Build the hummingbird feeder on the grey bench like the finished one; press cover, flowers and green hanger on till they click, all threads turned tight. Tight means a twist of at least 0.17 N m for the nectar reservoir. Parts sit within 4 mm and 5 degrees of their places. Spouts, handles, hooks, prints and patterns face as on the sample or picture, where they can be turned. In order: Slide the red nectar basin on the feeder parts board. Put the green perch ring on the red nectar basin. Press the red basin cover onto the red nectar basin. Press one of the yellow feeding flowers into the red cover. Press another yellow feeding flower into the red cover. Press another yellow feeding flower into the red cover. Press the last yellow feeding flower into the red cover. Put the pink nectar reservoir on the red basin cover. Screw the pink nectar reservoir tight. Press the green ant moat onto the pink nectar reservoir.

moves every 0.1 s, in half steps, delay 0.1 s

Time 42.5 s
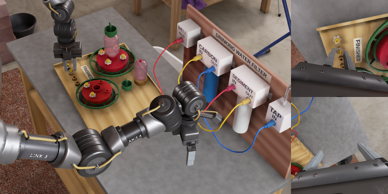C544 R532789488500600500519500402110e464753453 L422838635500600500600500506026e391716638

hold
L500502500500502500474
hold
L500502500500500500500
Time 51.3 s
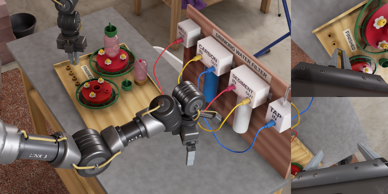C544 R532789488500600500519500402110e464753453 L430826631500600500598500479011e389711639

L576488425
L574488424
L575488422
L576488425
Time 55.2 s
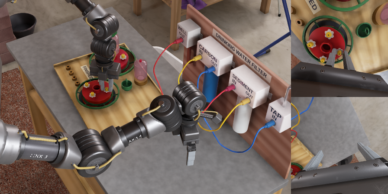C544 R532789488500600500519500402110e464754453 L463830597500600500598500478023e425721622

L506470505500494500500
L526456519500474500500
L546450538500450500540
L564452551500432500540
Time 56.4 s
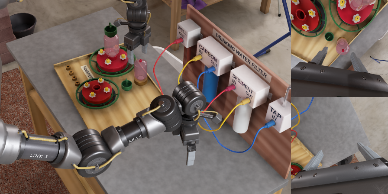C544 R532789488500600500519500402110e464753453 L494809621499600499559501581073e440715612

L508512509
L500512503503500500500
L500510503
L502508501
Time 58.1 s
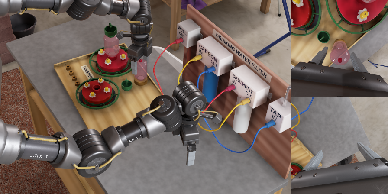C544 R532789488500600500519500402110e464753453 L496825623499600500554501584070e448729595

hold
hold
L503502503
L503488503
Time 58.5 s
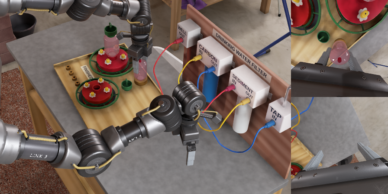C544 R532789488500600500519500402110e464753453 L496825623500600500554500584052e448729594

L499470502500498500490
L491446495500492500500
L476430488500480500500
L452434473498460499500
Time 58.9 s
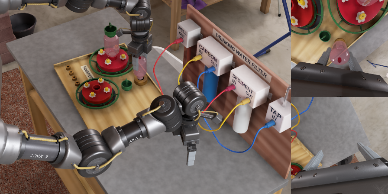C544 R532789488500600500519500402110e464753453 L495819622499600500552500585052e444723604

L427450460498442499500
L412470453497434500500e408484577
L409484450497432500500e419482560
L407496446499430502500e433480546
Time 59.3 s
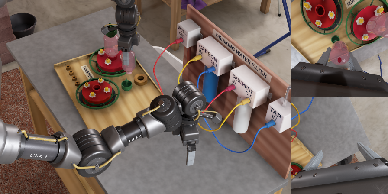C544 R532789488500600500519500402110e464753453 L482808616500600500518500598052e427718622

L404502443499428502500e437486538
L409504447497432500500e440494531
L415506452496440502500
L433506462497452503500
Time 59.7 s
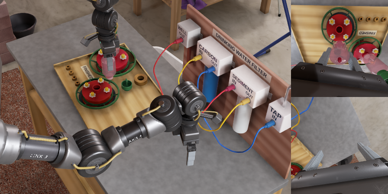C544 R532789488500600500519500402110e464753453 L463806605501600501469500595052e413716631

L454506474499466502500
L476510485499482502500
L492514494
L498512499
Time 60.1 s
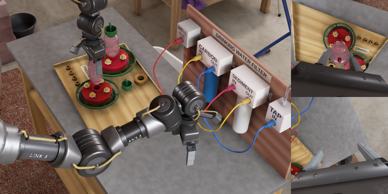C544 R532789488500600500519500402110e464753453 L453807600500600500446500584052e407717633

L500510500
L500508500
hold
L501504498
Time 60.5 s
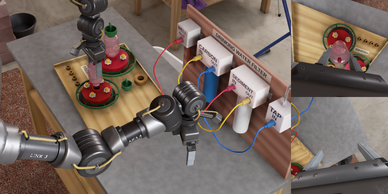C544 R532789488500600500519500402110e464753453 L453809600499600499446500584052e408718632

hold
hold
hold
L500512500500490500500
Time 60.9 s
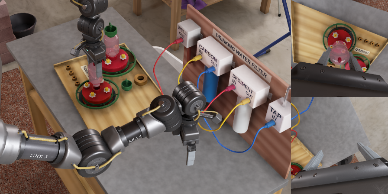C544 R532789488500600500519500402110e464753453 L453809600499600499446500584052e408719632

L500522500500480500500
L500526500500484500500
L502522501
L500520500
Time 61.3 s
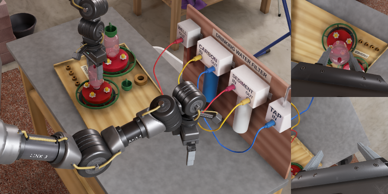C544 R532789488500600500519500402110e464753453 L453813600499600499438500579052e408720632

L500518500
L500512500
L499510502501500498500
hold
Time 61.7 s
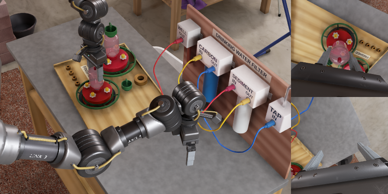C544 R532789488500600500519500402110e464753453 L453815600500600499438501579052e408722631

hold
hold
L499510502501544498500
L499510502501588498500
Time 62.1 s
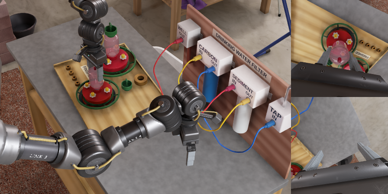C544 R532789488500600500519500402110e464753453 L453815600500600499438501578052e408722631

L499510502501610498500e506482502
L499510502501614498500
L499510502501612498500
L499510502501612498500
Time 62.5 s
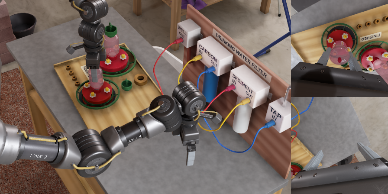C544 R532789488500600500519500402110e464753453 L453815600499600499512501599052e409720631

L499510502501614498500
L499510502501612498500e506484502
L500510503501612498500e506482502
L499510504501612498500e503484503
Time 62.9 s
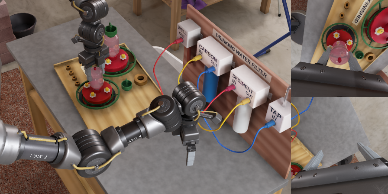C544 R532789488500600500519500402110e464753453 L453815600499600500580501560052e411718631

L499510504501612498500e503484503
L499510504501612498500
L500510503501612498500
L500510503501612498500
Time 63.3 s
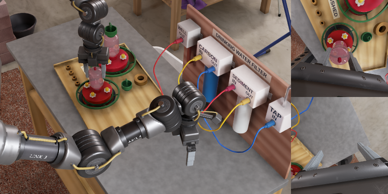C544 R532789488500600500519500402110e464753453 L453815600499600500599501485052e412716631

L500510503501614498500
L500510503500612500500
L500510503500612500500e503482503
L500510503501612498500e507480501
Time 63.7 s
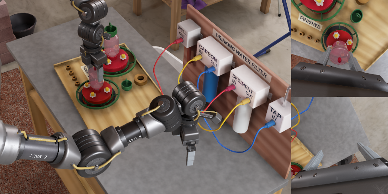C544 R532789488500600500519500402110e464753453 L453815600500600500558500419052e413715631

L500510503500612500500
L500510503500612500500
L500510503500614500500
L502510501500614500500
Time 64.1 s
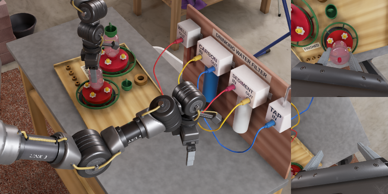C544 R532789488500600500519500402110e464753453 L453815600500600500482500402052e414712631

L502510501500612500500
L500510500500608500500e507480501
L500510500500582500500
L500510500500556500500
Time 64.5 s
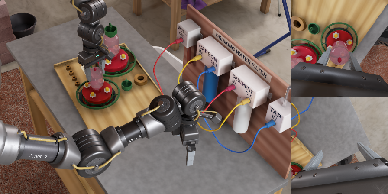C544 R532789488500600500519500402110e464754453 L453815600501600500424500435052e415710631

L500510500500542500500
L500510500500538500500
L500510500500538500500
L500510500500544500500
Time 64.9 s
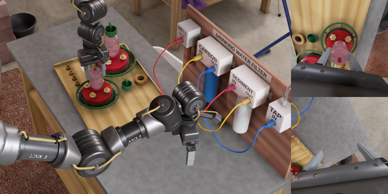C544 R532789488500600500519500402110e464754453 L453815600500600499405500468052e416709631

L500510500500568500500
L500510500500586500513
L500510500500564500500
hold
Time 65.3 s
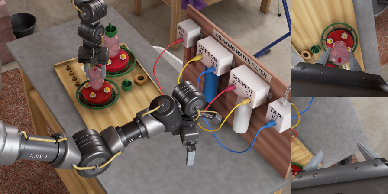C544 R532789488500600500519500402110e464754453 L453815600500600499401500515054e417709631

hold
L500502500500494500500
L498500499500460500500e497488503
L498500499500424500500
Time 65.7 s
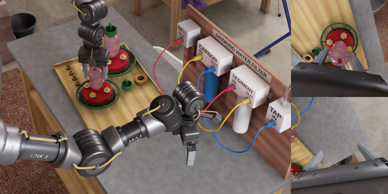C544 R532789488500600500519500402110e464754453 L453816600500600499401500516065e417709630

L500502500501404498500
L500502503500398500500
L500502500500398500500
L501502498500400500500
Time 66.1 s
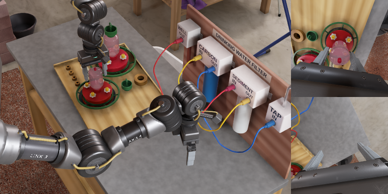C544 R532789488500600500519500402110e464754453 L453816600500600500414500450065e416710631

L501502498500400500500e495496503
L500500500500398500500
L500500500500400500500
L499502502500400500500
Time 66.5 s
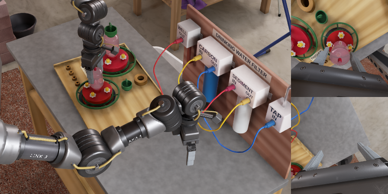C544 R532789488500600500519500402110e464753453 L453816600500600500468500405065e415712631

L502502501501398498500
L500502500500400500500
L500500497500400500500e495496503
L500500500500406500480
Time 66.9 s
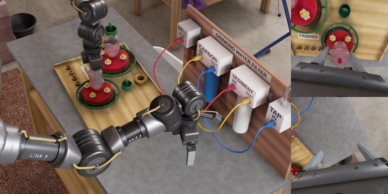C544 R532789488500600500519500402110e464753453 L453816600500600500539500408065e413714631

L500502500500438500500
hold
hold
hold
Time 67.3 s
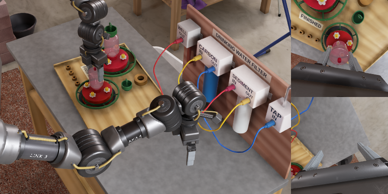C544 R532789488500600500519500402110e464753453 L453815600500600500569500428053e413715631

hold
L501504498500506500500
L501506498500540500490
L500510500500578500500
L500510500500598500500e503484503
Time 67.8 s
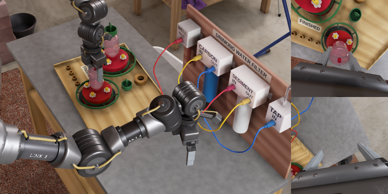C544 R532789488500600500519500402110e464753453 L453816600500600501555501416053e413715631

L500510500500602500500e507482501
L500510500500602500500
L500510500500602500500
L500510500500604500500
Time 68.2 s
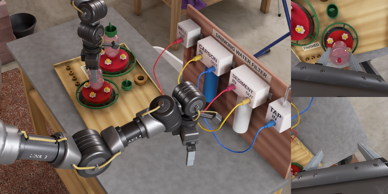C544 R532789488500600500519500402110e464753453 L453816600500600500486500401052e414713631

L500510500500602500500
L500510500500602500500e508482499
L500510500500604500500
L500510500500604500500
